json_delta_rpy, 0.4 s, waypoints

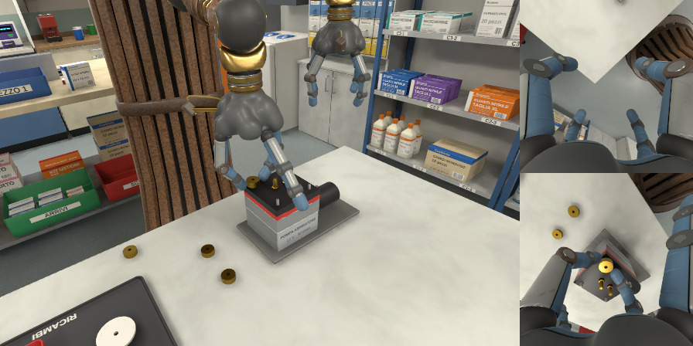R 512 177 137, 0 0 -100, -40 92 0, 31, tips 0 -26 179, 140 0 163, 0 25 179, -146 0 157. L 256 460 201, 0 0 -100, 40 -92 0, 137, tips 0 78 179, 78 0 179, 0 -78 179, -77 0 179. Camera 1040 97 472, -84 15 -52, 21 98 -5

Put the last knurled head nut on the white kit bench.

{"right": {"position": {"x": -0.4, "y": -0.2, "z": 1.0}, "rotation": {"roll": 0.1, "pitch": 0.0, "yaw": 0.1}, "grip": 0.10, "thumb": {"thumb_x": 0.0, "thumb_y": 4.7, "thumb_z": -0.3}, "index": {"index_x": 5.5, "index_y": 0.0, "index_z": -5.6}, "middle": {"middle_x": 0.0, "middle_y": -5.0, "middle_z": 0.0}, "ring": {"ring_x": 0.1, "ring_y": 0.0, "ring_z": -0.3}}, "left": {"position": {"x": -0.4, "y": 0.1, "z": -0.3}, "rotation": {"roll": 0.0, "pitch": 0.0, "yaw": -0.8}, "thumb": {"thumb_x": 0.0, "thumb_y": 0.7, "thumb_z": 0.0}, "index": {"index_x": 0.4, "index_y": 0.0, "index_z": -0.1}, "middle": {"middle_x": 0.0, "middle_y": -0.4, "middle_z": -0.1}, "ring": {"ring_x": -0.1, "ring_y": 0.0, "ring_z": -0.1}}}
